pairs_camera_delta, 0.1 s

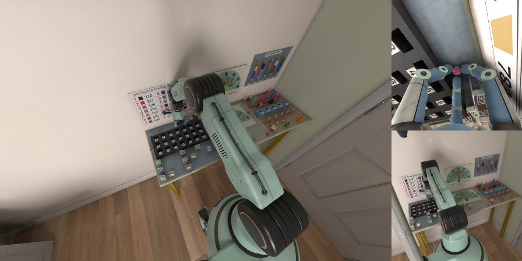R -110 -44 918, 0 59 81, 49 -70 52, 20, tips 0 -18 147, 15 9 147, -16 9 147. Base. Camera 1532, 0 -59 -81

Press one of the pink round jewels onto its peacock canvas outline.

position x=+0 y=+2 z=+2 rotation rx=+0.0 ry=-0.1 rz=+0.0 grip=+1 thumb thumb_x=+0 thumb_y=-1 thumb_z=+0 index index_x=+0 index_y=+0 index_z=+0 middle middle_x=+0 middle_y=+0 middle_z=+0 | base forward=+0 left=+0 turn_left=+0.0
